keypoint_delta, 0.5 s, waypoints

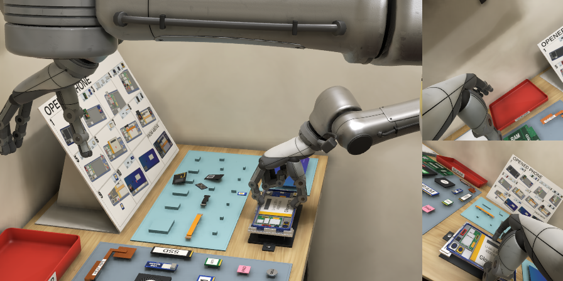R 121 687 1272, -3 100 -6, -96 -2 27, 34, tips 13 16 128, 17 84 131, 7 49 68, -11 46 60. L -257 426 988, 0 100 0, 97 0 -23, 104, tips 9 10 133, 25 -112 135, 6 -113 135, -11 -113 131. Base. Camera 736, -1 39 92, 100 2 0

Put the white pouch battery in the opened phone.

R500483500506501498495501501t499496501i500505500m500499506r500499505 L499500500501501501501501501 B500500500
